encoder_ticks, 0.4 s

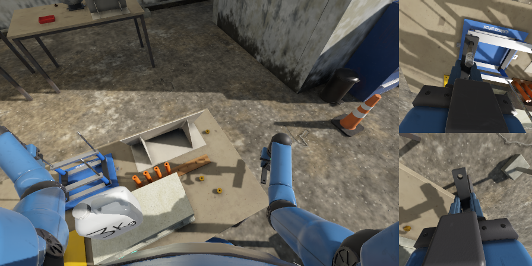R joints 16 17 71 0 -88 1, 518 -344 74, 0 0 -100, -29 -96 0, 23. L joints 52 40 59 -4 -98 -27, 432 691 226, -3 7 -100, 43 -90 -8, 23. Torso joints 738. Base. Head 0 54. Camera 103 0 934, 58 0 -81, 0 -100 0
2235,2239,2856,2049,1049,2055,23,2639,2509,2724,2002,937,1742,23,738,0,0,2048,2049,2666

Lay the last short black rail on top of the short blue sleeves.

2231,2241,2854,2047,1048,2059,0,2639,2525,2553,2003,1089,1754,0,739,0,0,2048,2048,2666
